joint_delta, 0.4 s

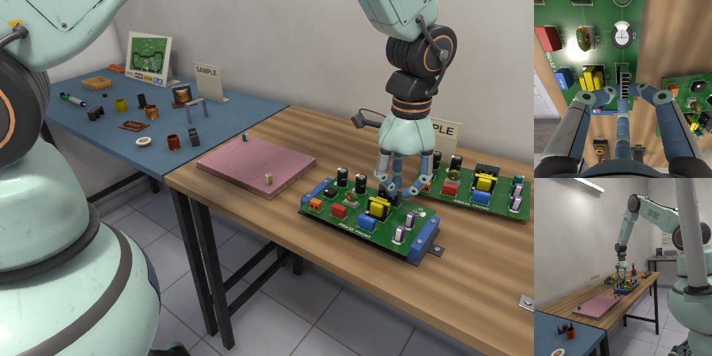R joints 15 42 93 3 37 0, 506 -146 68, 0 -1 -100, 95 -31 1, 12, tips 0 -11 148, 12 9 147, -13 8 148. Torso joints 275. Base. Camera -7 -439 467, 49 67 -55, 78 -62 -6

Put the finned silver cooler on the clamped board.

R500503499500498500488t500501500i498499500m502500499
